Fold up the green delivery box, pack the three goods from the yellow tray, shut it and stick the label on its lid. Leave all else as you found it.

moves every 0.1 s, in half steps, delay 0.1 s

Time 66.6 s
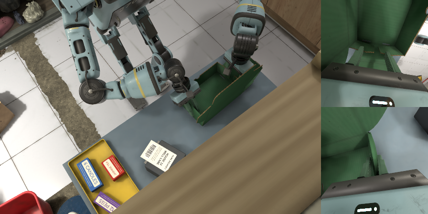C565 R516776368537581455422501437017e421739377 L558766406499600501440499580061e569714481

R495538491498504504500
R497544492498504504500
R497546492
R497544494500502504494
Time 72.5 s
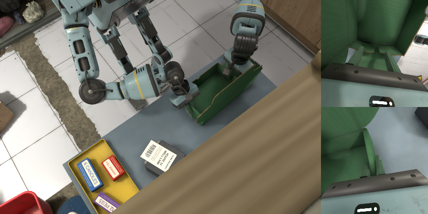C565 R515780367536581454421500438010e420740378 L558766406499600501440499580061e569714481

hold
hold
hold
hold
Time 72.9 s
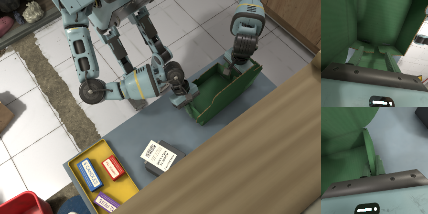C565 R515780367536581454421500438010e420740378 L558766406499600501440499580061e569714481

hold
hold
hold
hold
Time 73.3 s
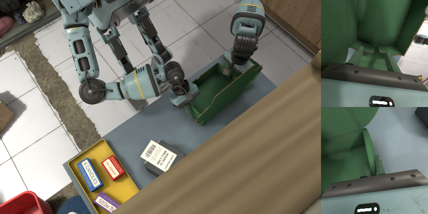C565 R515780367536581454421500438010e420740378 L558766406499600501440499580061e569714481

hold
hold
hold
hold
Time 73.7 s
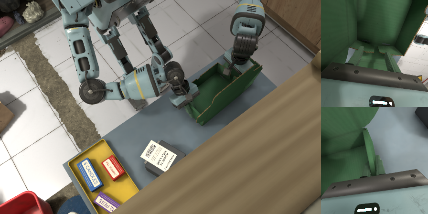C565 R515780367536581454421500438010e420740378 L558766406499600501440499580061e569714481

R501534494
R501538494
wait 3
R501532494 L500502500
R501524494 L502482500504498502503
R501516494 L506466503502492504500
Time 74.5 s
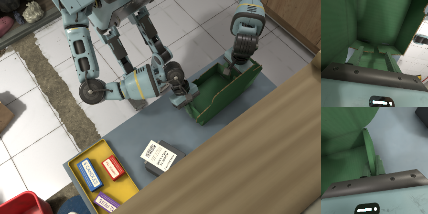C565 R515780367536581454421500438010e420741378 L558765406499600502439498579064e569714481

R501508494496502500490e498498498 L513458508502482504490
Re498496498 L522474519501462508500
L529488525498444514489
L535498530498436516500
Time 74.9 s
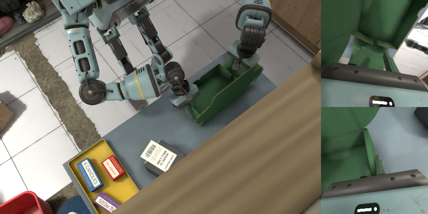C565 R515780367536581454421500439009e420740377 L563758410492600500421493560047e572712486

R502508498496500498500 L537500532498436514493
L537500530498436514500e524508551
L537500530498434516494e524506555
L539498531498434516500e522508557
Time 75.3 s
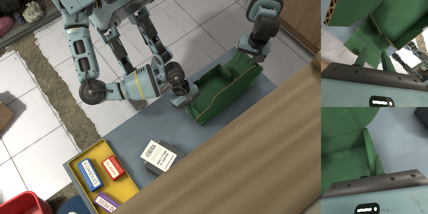C565 R515780367536581454421500439009e420740377 L571758417482598492403484515034e578714498

L539498531498434514493e518510554
L537500530498434516500e516510556
L539500531498436516494e514508558
L535506528498436514500e512508556
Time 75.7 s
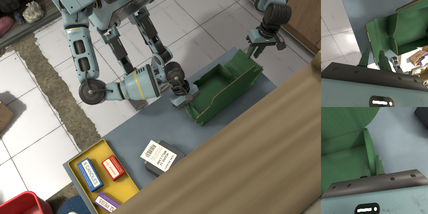C565 R515780367536581454421500439009e420739377 L579757424478595480409472468021e581716510

L528516521496438516508
L515550512485456523500
L500574498469476529521
L470556477456486531500
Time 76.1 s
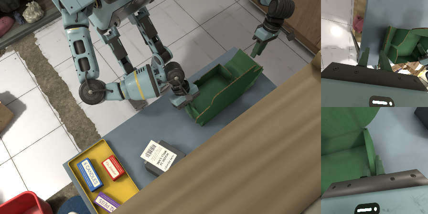C565 R515780367536581454421500439009e420740377 L583766427472588461431453445043e582724523

L445520456452488533510
L437508449460490532500
L443512453471494525500e484540502
L450506462485498512500e491520491
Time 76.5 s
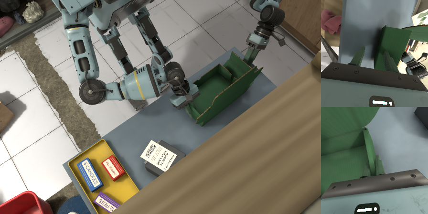C565 R515780367536581454421500439009e420740377 L571769418459564435448425458053e578734528

L459496469498500500494
L459486469507502491500
L459482469512502485500
L459488469516500480500
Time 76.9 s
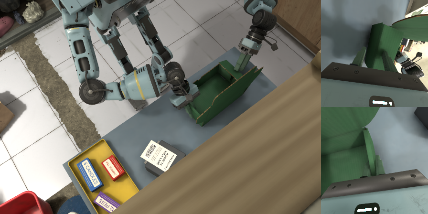C565 R515780367536581454421500439009e420739377 L563766411462567436446428457047e578733522

L463496470517500476500
L471502473515498474500
L479506475511496475500
L488506485506496485503
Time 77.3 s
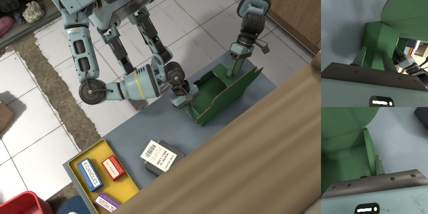C565 R515780367536581454421500439009e420739377 L556765405476578443436443449047e578729512

L497504494503498494503
L502504498502500498503
L502504498502502498496
hold
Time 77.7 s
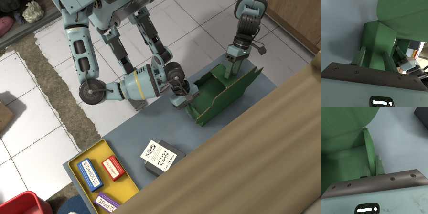C565 R515780367536581454421500439009e420739377 L556765404478580444435445448047e578729511

L502504498500500500500
hold
hold
L507508491504496480500
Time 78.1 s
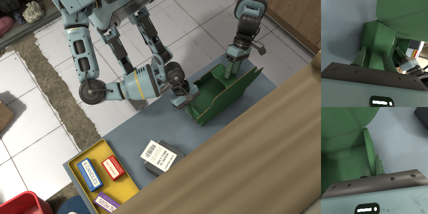C565 R515780367536581454421500439009e420739377 L555765404478580444435445448047e578729511

L512510481506492460500
L515512476506488448500
L517516476504488446493e489486451
L518522482504490450500e487492456
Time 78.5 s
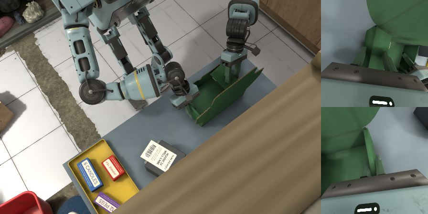C565 R515780367535581453420500439009e421740377 L558768400510584447424472441042e576726502

L515528488503494458494e486502466
L511534495506498468500
L508538499510498479490
L508534503510498485494
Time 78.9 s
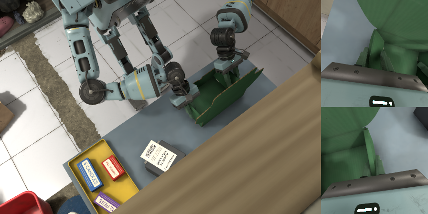C565 R515780367535581453420500439009e421740377 L560774399532581451422494438027e574727496

L506530503509500489492
L509524507
L511512509504500498478
L513506510
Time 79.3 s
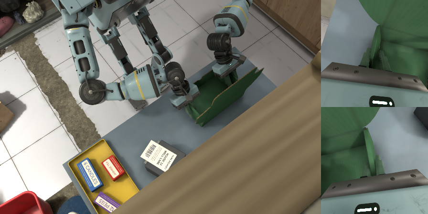C565 R515780367535581454421500439009e421740377 L561777400537581454421500438015e573728495

L509504505
L509502505
L508502503
L508508501498498498496
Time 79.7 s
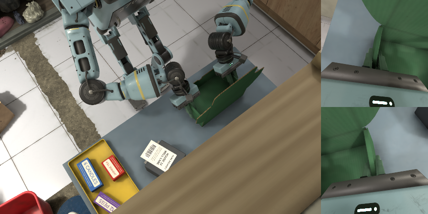C565 R515780367536581454421500439009e421740377 L562777400536581454421500438012e573728496

L508512499
L508518499498500498500
L508522499498498498495
L508522499498498498500
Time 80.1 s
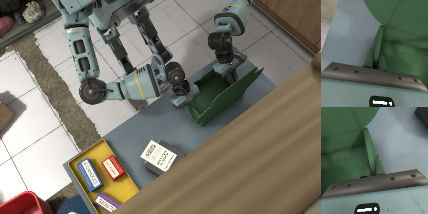C565 R515780367535581454421500439009e421740377 L562777400538579452421500438009e573729496

L506522499500498500495
L506528499
L506534499
L506542499
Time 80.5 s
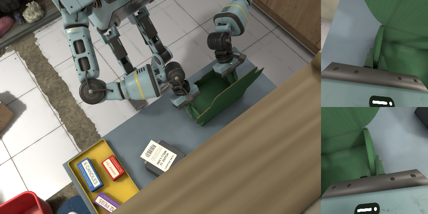C565 R515780367535581454421500439009e421740377 L562777400538579451421500438008e573729496

L506546499502498502508
L506548499
hold
hold
